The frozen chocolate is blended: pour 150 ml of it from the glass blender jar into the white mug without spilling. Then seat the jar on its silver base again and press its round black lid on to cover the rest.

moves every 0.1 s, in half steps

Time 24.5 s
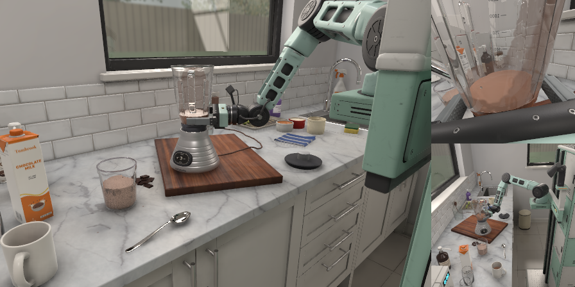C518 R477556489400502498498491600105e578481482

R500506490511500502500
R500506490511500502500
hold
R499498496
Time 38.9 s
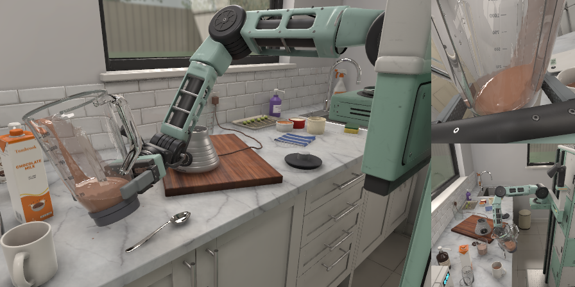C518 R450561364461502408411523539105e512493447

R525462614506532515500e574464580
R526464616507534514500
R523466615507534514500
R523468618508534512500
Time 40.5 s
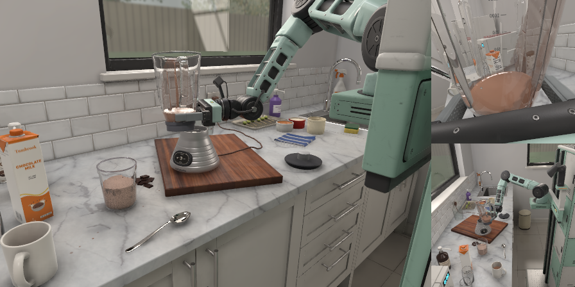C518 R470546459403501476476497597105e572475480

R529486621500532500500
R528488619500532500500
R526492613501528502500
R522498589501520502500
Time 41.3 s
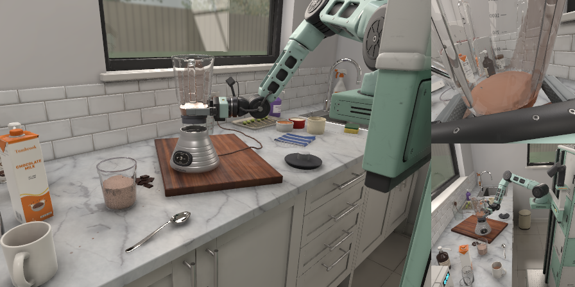C518 R477550489400502499499497600105e583477482

hold
hold
hold
hold
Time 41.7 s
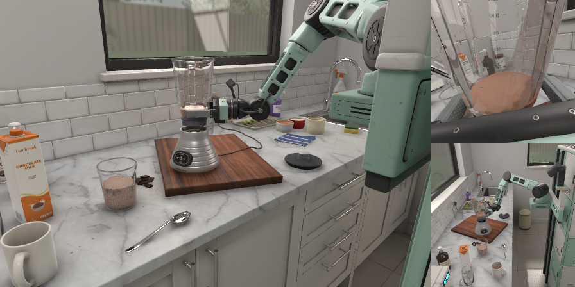C518 R477551489400502499499497600105e583478482

hold
R497492495
hold
hold
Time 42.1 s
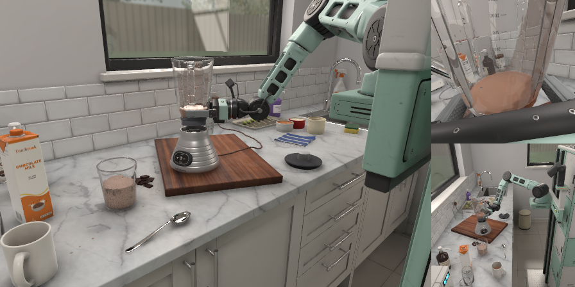C518 R477551489400502499499497600105e582478482

hold
hold
hold
hold
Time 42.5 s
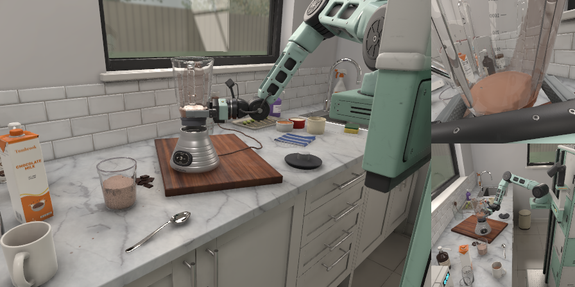C518 R477551489400502499499497600105e582478482

R501500497
R502506499
R503510501
R501506502
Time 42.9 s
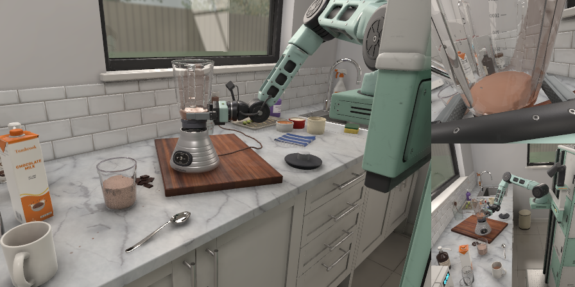C518 R477553489400502499499497600105e582480482

R501504502501500502500
R499502503504500502500
R501502497508500502500
R501504494510500500500
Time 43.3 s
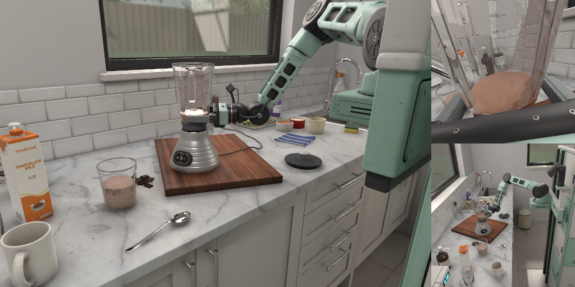C518 R477555489400501498498494600105e582482483

R500504493513500501500
R500506493513500501500
R500508490513500501500
R502508492510500500500
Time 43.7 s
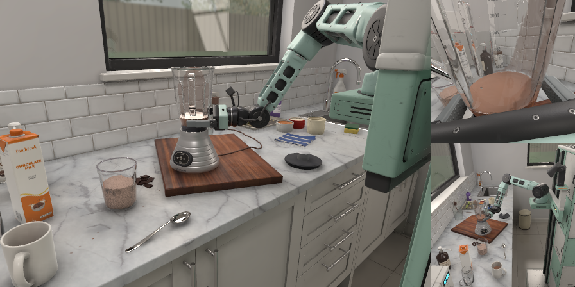C518 R477558488400502499498485599105e581484483

R500502493506500501500
hold
hold
hold
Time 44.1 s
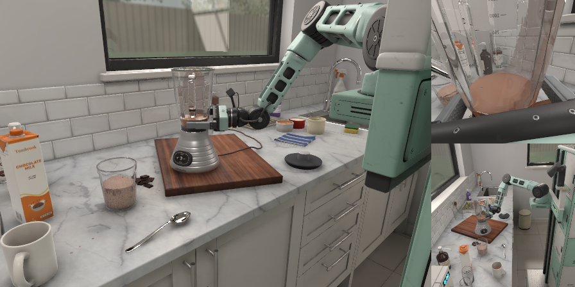C518 R477558488400501499498483599105e581485483

hold
hold
hold
hold
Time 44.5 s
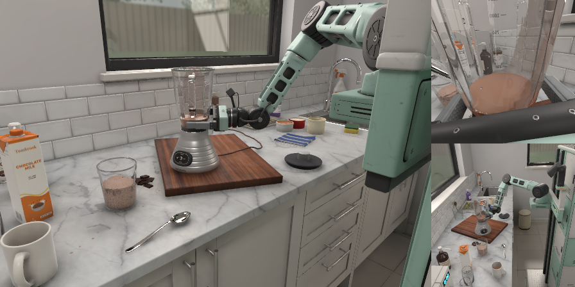C518 R477558488400501499498483599105e581485483

R501494497
hold
hold
hold
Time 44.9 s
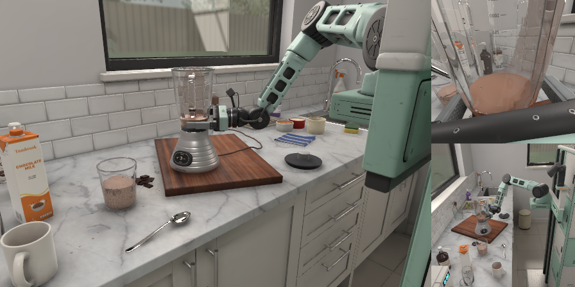C518 R477558488400501499498483599105e581485483

hold
hold
hold
hold
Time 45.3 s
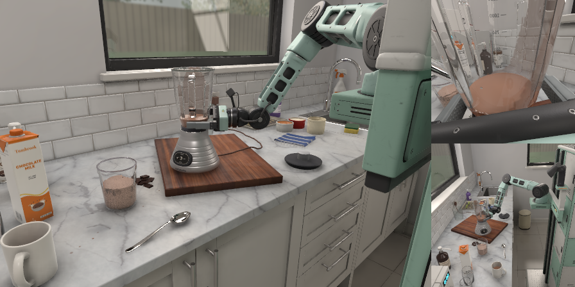C518 R477558488400501499498483599105e581485483

hold
R501498497500500500510
hold
hold
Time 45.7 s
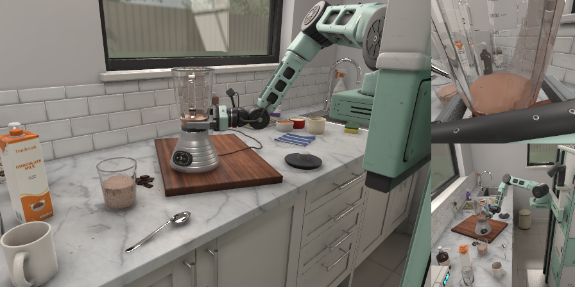C518 R477558488400501499498483599105e581485483

hold
hold
hold
hold
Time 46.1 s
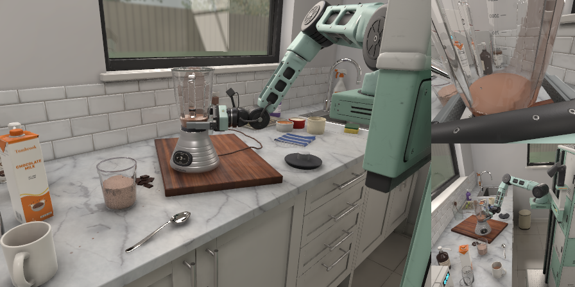C518 R477558488400501499498483599110e581485483

hold
hold
hold
hold
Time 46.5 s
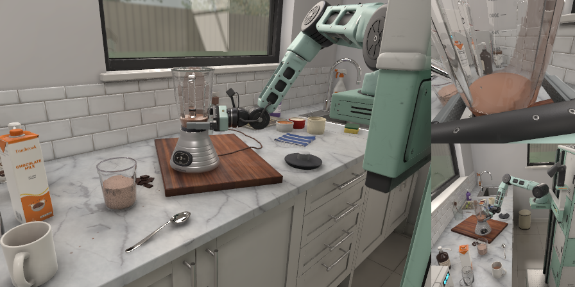C518 R477558488400501499498483599110e581485483

hold
R501498497
hold
hold
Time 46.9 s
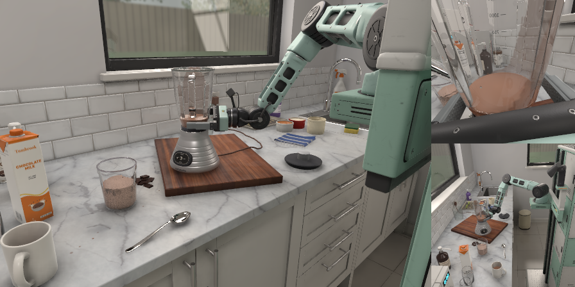C518 R477558488400501499498483599110e581485483

R524500496
R548504496
R574504498
R579502499502500499500
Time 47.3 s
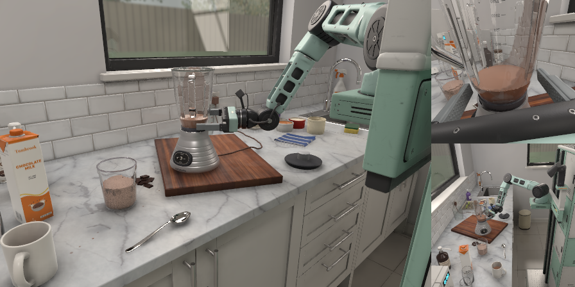C518 R485559488400501499499483599110e586484483

R583502501502500492500
R583504501501500484500
R582506507501500473500
R582508509501500466500
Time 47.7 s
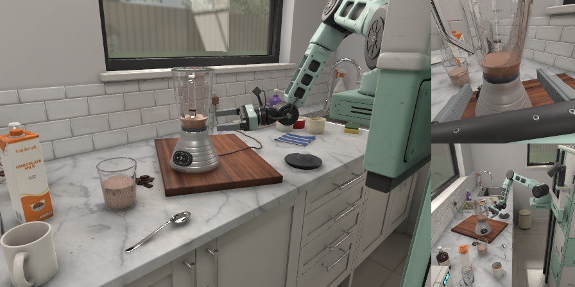C518 R503560489401514499497483599110e595477481

R580508513501500458500
R581510515501500458500
R582510517501500458500
R583512516501500458500
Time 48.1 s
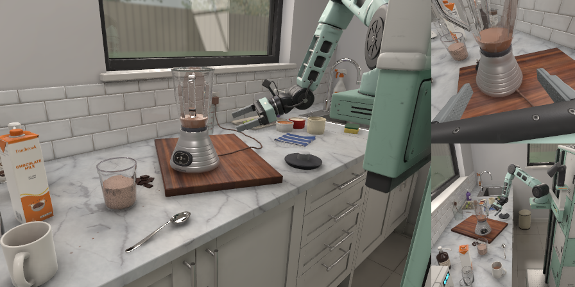C518 R519563493408540499492485599110e597461476

R582512517501500456500
R582512517501500456500
R585512517501498456500
R583512516501500458500
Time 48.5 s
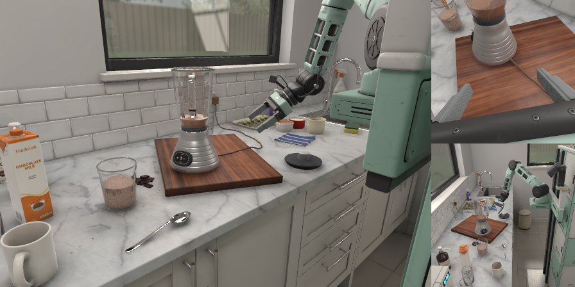C518 R535565496424565499488487598110e593448470

R583512518501500458500
R585512517502500457493
R586514519502500457500
R588514519501500456486
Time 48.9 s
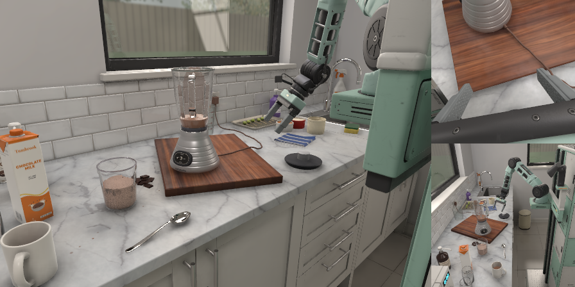C518 R550568499441581500485490598110e588442466

R587516520499500457500
R586514519499500457494
R586518519502500457500
R585520517502500457496
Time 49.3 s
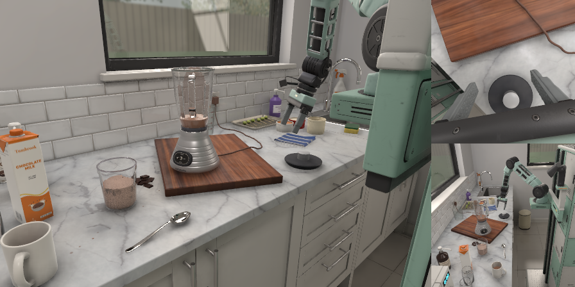C518 R568572504470595500483495598086e578440464

R583526516502500457500
R579530516501500458500
R560532513500500464500
R542532508500500471500
